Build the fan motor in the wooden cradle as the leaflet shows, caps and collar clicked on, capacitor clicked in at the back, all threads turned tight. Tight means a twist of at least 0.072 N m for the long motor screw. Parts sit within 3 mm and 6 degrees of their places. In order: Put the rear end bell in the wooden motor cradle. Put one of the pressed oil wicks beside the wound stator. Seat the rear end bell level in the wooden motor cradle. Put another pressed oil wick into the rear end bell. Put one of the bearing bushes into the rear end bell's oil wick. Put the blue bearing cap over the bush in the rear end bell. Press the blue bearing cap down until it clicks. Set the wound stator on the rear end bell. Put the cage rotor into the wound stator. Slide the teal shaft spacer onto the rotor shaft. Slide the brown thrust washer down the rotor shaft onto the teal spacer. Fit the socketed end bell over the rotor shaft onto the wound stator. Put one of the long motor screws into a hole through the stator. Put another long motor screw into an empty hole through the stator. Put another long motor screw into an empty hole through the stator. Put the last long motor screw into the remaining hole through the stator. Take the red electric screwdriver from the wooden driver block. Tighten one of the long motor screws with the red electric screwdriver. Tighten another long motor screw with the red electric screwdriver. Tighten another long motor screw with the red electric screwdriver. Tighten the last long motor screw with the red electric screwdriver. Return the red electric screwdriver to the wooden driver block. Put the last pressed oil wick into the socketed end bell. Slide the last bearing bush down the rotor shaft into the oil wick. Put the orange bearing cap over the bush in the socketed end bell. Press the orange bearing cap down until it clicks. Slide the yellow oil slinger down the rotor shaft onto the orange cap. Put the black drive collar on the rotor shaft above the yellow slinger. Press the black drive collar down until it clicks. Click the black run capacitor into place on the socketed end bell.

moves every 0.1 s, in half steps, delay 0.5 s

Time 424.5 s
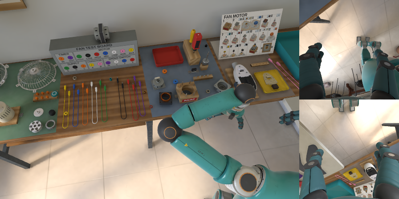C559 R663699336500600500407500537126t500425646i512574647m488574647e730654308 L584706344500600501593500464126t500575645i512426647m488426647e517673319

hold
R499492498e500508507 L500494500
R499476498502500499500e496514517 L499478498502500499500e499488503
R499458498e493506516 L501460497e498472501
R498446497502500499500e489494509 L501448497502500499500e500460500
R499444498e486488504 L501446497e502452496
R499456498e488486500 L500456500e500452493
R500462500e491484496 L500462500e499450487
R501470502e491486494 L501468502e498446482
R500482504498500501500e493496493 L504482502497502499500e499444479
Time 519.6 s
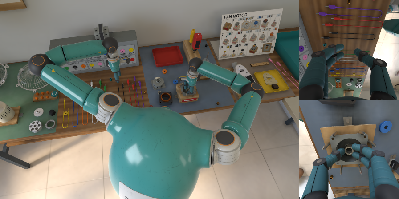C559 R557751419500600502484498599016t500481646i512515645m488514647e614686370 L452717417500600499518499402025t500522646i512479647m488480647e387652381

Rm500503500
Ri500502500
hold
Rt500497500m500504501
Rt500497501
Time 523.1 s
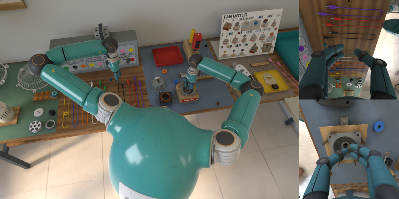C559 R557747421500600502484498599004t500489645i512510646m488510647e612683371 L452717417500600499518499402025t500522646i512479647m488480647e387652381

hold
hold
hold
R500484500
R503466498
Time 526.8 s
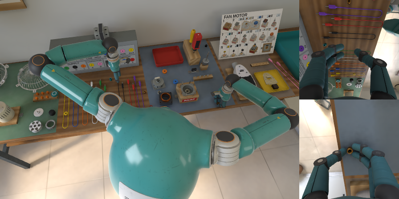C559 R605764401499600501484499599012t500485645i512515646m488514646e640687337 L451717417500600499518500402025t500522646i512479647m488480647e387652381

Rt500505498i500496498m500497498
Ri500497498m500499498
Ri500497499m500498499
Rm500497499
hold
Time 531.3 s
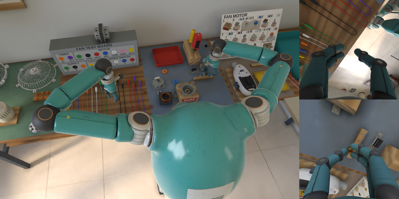C559 R589744444499600501439498580005t500488645i512511647m488510647e653677406 L448717384500600499563499423025t500522646i512479647m488480647e410652320

R423496437498532501500e439500531
R429510443498530501500
R452522461500520500500
R478528480500510500500
R494520494
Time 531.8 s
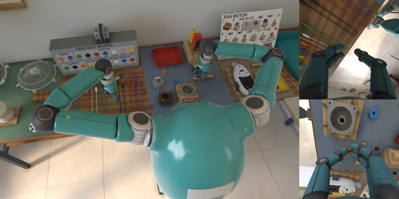C559 R570733429500600502465498594005t500488645i512511647m488510647e644674412 L448717384500600499563499423025t500522646i512479647m488480647e410652320

hold
hold
hold
R500508500
R499520503
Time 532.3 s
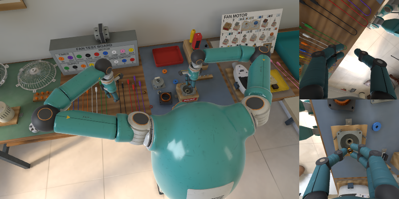C559 R557737419500600502482498598005t500488645i512511647m488510647e631677418 L448717383500600499563499423025t500522646i512479647m488480647e410652321

R499536503
R501546502
R500548500
R500544500
R500530500
R500516500500502500500t500504498i500497499m500498499
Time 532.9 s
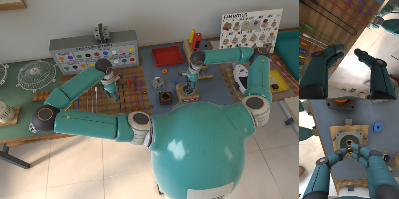C559 R557740419500600502483498598005t500488645i512511647m488510647e631679418 L448717383500600499563500423025t500522646i512479647m488480647e410652320

R500506500t500501500i500499500m500499500
Rt500499500i500501500m500501500
Rt500498500i500502500m500502500
Rt500497500i500504500m500503500
Rt500497500m500503500
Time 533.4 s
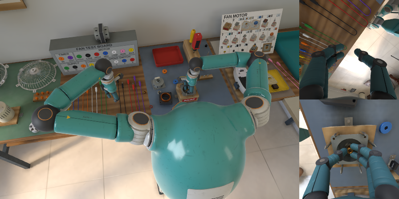C559 R557751419500600502483498599005t500488645i512511647m488510647e631685417 L448717383500600499563499423025t500522646i512479647m488480647e410652320

Rm500504500
hold
hold
hold
R498484501
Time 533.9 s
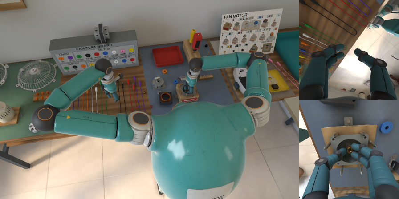C559 R557752419500600502484498599011t500485646i512514647m488512647e631686417 L448717383500600499563500423025t500522646i512479647m488480647e410652320

R498466501
R500440500
R499424506500502500500t500497500i500503500m500503500e499452503
R483430529500516500500e481456507
R465452557497532499500t500497500i500503500m500503500e462474512
R452478574497542499500t500496500i500504500m500504500e447492517
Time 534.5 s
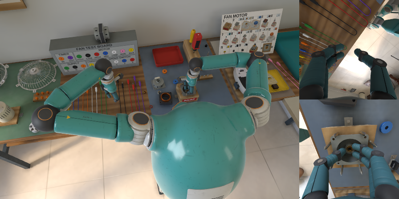C559 R557750419500600502484498599015t500483646i512515647m488516647e631685417 L448717383500600499563499423025t500522646i512479647m488480647e410652320

R451500580500544500500e441504515
R453526576500546500500t500495500i500505500m500505500e444516511
R459546567500546500500t500497500m500503500
R471572548500546500500t500495500i500506500m500506500
R481584530501542502500t500497500i500503500m500503500
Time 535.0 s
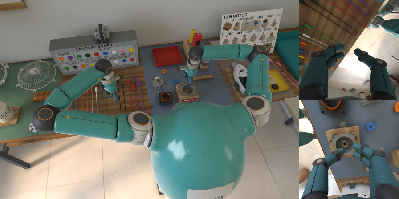C559 R553734425500600501496499600020t500481646i512518647m488518647e627676419 L448717383500600499563500423025t500522646i512479647m488480647e410652320

R491570515501530502500t500496500i500504500m500504500
R498548504501516502500
R500524500
R500510500500502500500
hold
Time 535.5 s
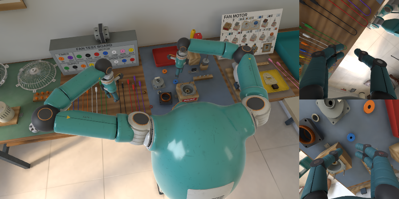C559 R542743443501600500537500593032t500475646i512524647m488524647e613681422 L448717383500600499563500423025t500522646i512479647m488480647e410652320

hold
R499510498503500501500
R501522497t500501500i500499500
R501536497502500499500
R502542499503500498500m500499500
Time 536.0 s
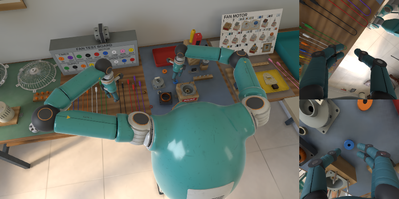C559 R541754446500600500551500586039t500471646i512528647m488527647e611688421 L448717383500600499563500423025t500522646i512479647m488480647e410652320

R500536500
R500520500
R500510500
R500504500
hold
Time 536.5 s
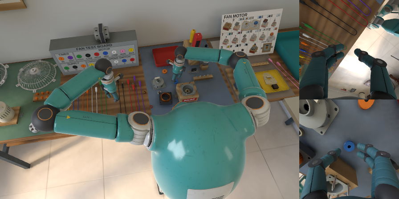C559 R541758445500600501551499586039t500472646i512527647m488527647e611690421 L448717383500600499563500423025t500522646i512479647m488480647e410652320

Rt500505500i500495500m500495500
Rt500506500i500494500m500494500
Ri500494500m500494500
Rt500506500i500494500m500494500
Rt500501500i500494500m500494500
Rt500502499i500498499m500498499
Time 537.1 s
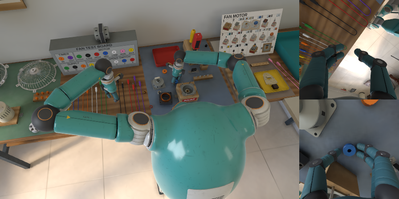C559 R541764445501600502551498586038t500472646i512527647m488527647e610693420 L448717383500600499563500423025t500522646i512479647m488480647e410652320

Rt500506498i500496498m500496498
Rt500506498i500497498m500497498
hold
hold
R500486500e502484503
R502466499500496500500
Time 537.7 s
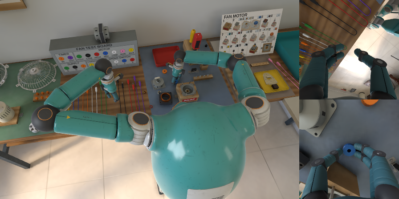C559 R541763445501600502551498586027t500476646i512520648m488520648e610693420 L448717383500600499563499423025t500522646i512479647m488480647e410652320

R501434497500484500500
R504410495500470500500
R507396489500464500500
R513398480499462498500
R523408462499460498500
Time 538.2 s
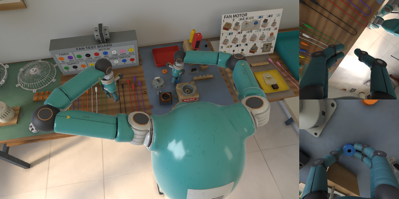C559 R541763445501600502551498586026t500477646i512520647m488520647e610692421 L448717383500600499563499423025t500522646i512479647m488480647e410652320

R535428446499460498500e545456493
R545462428500462500500e556472489
R552498416497462499500e562494485
R550536422497464499500
R541558437499468498500
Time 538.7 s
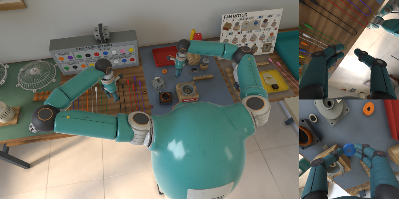C559 R543740443500600503528497596026t500477646i512520647m488520647e614680422 L448717383500600499563500423025t500522646i512479647m488480647e410652320

R523564462499482498500
R508556486498494501500
R499542498
R498528501
hold
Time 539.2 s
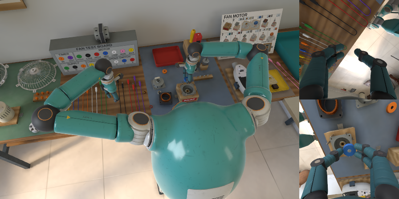C559 R554733424500600503492497600026t500477646i512520647m488520647e628675418 L448717383500600499563499423025t500522646i512479647m488480647e410652320

R500504500
hold
hold
R501504502
R499508503
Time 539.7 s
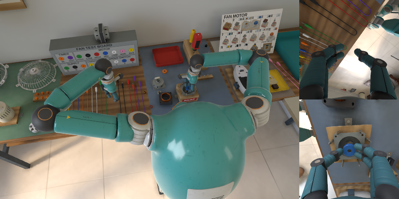C559 R557746419499600502483498599026t500477646i512520647m488520647e631682417 L448717383500600499563499423025t500522646i512479647m488480647e410652320

R499510503
R501510502t500504499i500498500
Rt500501500i500499500m500499500
R500502500t500499500i500501500m500501500
Rt500498500i500502500m500502500
Rt500497500i500503500m500504500
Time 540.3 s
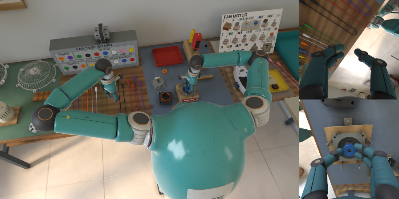C559 R557748419499600502484498599026t500477646i512520647m488520647e631683417 L448717383500600499563500423025t500522646i512479647m488480647e410652320

Rm500503500
Rt500499500i500503500
Rm500501500
Rm500501500
hold
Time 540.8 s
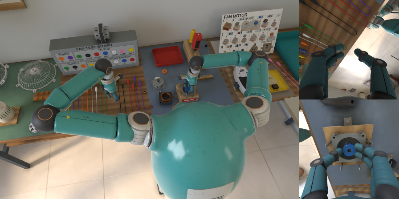C559 R557749419499600502484498599029t500475646i512522647m488522647e631684417 L448717383500600499563499423025t500522646i512479647m488480647e410652320

hold
R500492500
R500486500t500502500i500499500m500499500
R501488502t500505499i500496499m500496499
R503496501
Rt500501500i500499500m500499500
hold
Rt500501500i500498500m500498500
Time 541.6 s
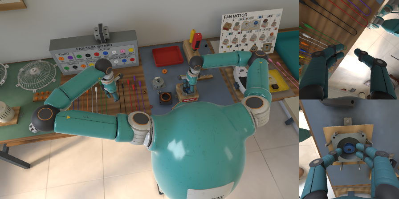C559 R557748419499600502484498599033t500474646i512525647m488525647e631684417 L448717383500600499563499423025t500522646i512479647m488480647e410652320

Rt500503499
Rt500502500m500498500
Rt500502500
Rt500502500i500497500m500498500
R503500501i500498500m500499500
Rt500503499i500497499m500497499
Rt500500501i500499500m500500501
